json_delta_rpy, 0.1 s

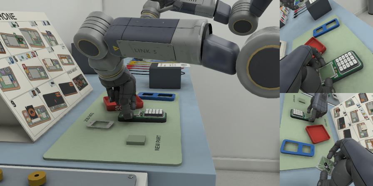R 499 -301 104, -8 4 -100, 46 89 0, 19, tips 17 23 107, 17 69 108, 6 45 63, -10 42 56, -22 42 51. L 483 -35 13, -15 -4 -99, -10 100 -2, 19, tips 17 -23 107, 17 -69 108, 6 -45 62, -10 -42 56, -22 -42 51. Base. Camera 334 584 243, 20 -94 -26, -98 -20 -2

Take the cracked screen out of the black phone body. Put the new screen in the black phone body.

{"right": {"grip": 0.04}, "left": {"position": {"x": 0.0, "y": 0.1, "z": 1.0}, "grip": 0.16, "thumb": {"thumb_x": 0.0, "thumb_y": 3.0, "thumb_z": 1.0}, "index": {"index_x": -1.0, "index_y": -4.0, "index_z": 1.0}}}
